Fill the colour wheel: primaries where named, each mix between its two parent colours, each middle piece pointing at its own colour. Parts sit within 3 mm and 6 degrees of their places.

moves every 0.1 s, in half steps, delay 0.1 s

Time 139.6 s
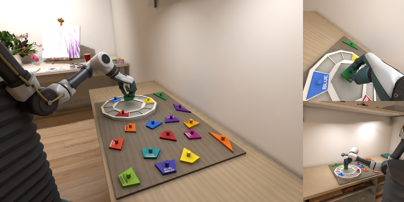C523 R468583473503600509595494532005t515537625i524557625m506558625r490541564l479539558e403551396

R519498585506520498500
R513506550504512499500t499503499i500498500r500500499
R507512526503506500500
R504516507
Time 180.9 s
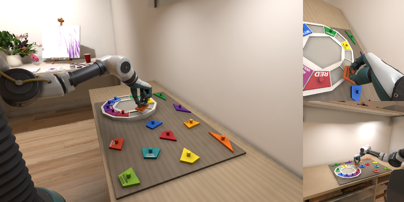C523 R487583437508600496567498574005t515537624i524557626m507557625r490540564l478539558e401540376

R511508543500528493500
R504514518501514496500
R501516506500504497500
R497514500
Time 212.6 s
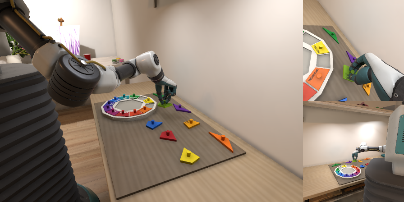C523 R512581437500600500571500570005t515537625i524557626m506556626r490540564l479539558e453529350

R496496502
R491498510
R483498528501500499500
R463500561504498496500
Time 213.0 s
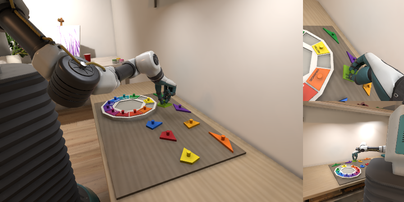C523 R511581438500600501571499570005t515537625i524557626m506556626r490540564l479539558e451531351

R442500593508498494500
R425502621508498494500
R418504631508498491500
R417504635508498491500
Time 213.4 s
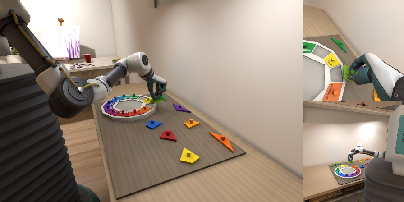C523 R499582458504600506570493571005t515537625i524557626m506556626r490540564l479539558e436550373

R422502624508498491500
R434500605507498495500
R448500580507498495500
R467506548
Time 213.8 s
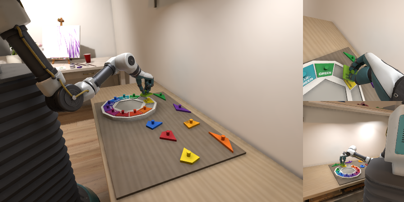C523 R487583479508599510569487571005t515537625i524557626m506556626r490540564l479539558e419557395

R481512523
R493518507
R496516502
R499512499
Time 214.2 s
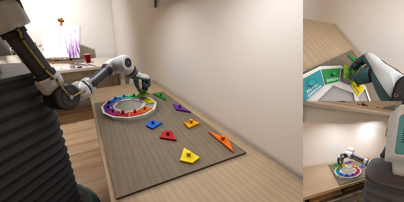C523 R485586482509599511569486571005t515537625i524557626m506556626r490540564l479539558e416557398

R499508499
R499504499
hold
hold
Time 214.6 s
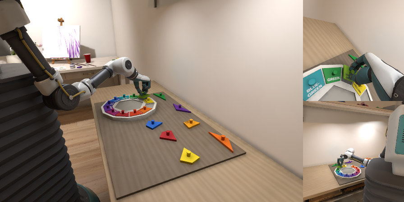C523 R485587482509599511569486571005t515537625i524557626m506556626r490540564l479539558e416557397

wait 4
R499502499501508501500
R497508497503514503500
R497512497
R496508496500506500500
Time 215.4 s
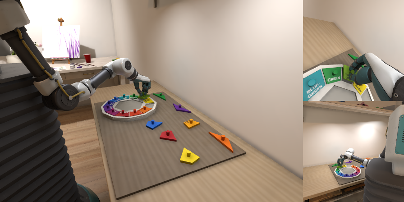C523 R485589482508599512573486567005t515537625i524557626m506556626r490540564l479539558e414558397

R494502495
R493500493499502501500
R497502497490500508500
R502504504482500514500
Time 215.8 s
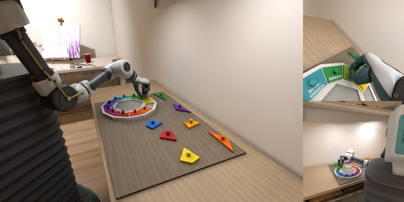C523 R484590481508599511574487566005t515537625i524558626m506556626r490540564l479539558e414558397

R503504506484500512500
hold
hold
hold
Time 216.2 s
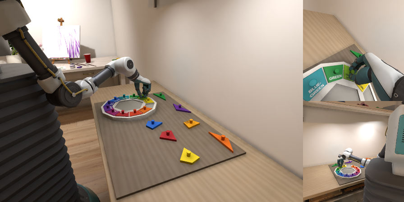C523 R484591481501600503575497566005t515537625i524558626m506556626r490540564l479539558e417556402

R497496500t500501500m500499500
Rt500499500i500499500m500499500
R497494500t500498500i500502500m500502500
R497492500t500496500i500505500m500505500
R497488500t500491500i500510500m500511500r500500501
R499482499t500493500i500507500m500509500l500500501
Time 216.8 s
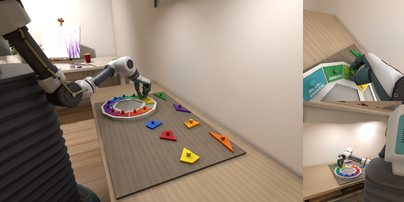C523 R484591482501600503575497566011t515534625i524561626m506559626r490540564l479539558e417556402

R499472499i500503500m500505500r500500502
R500466497m500500499l500500501
R505466491
R516472477
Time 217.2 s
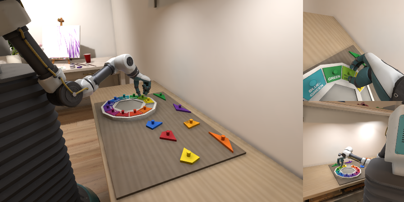C523 R484586481502600503575497566023t515528625i524566626m506566626r490540566l479539559e418556402

R540480444
R567490412499502501500
R587496387499504501500
R596496377499504501500
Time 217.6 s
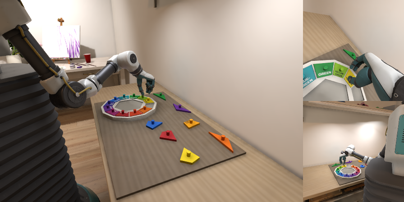C523 R493584470501600502575498566022t515528625i524566626m506565625r490540566l479539559e430554387

R596496377499504501500
R596494377499504499500
R596496374499504499500
R595496375499504499500
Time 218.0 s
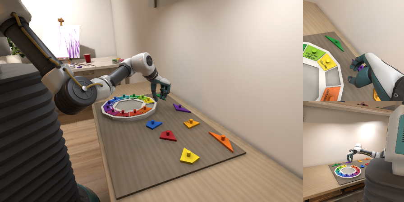C523 R512584447501600501577498564022t515528625i524566626m506565625r490540566l479539559e447540362

R598494375499504501500
R597494380499504501500
R587494390497504500500
R570496409499504499500
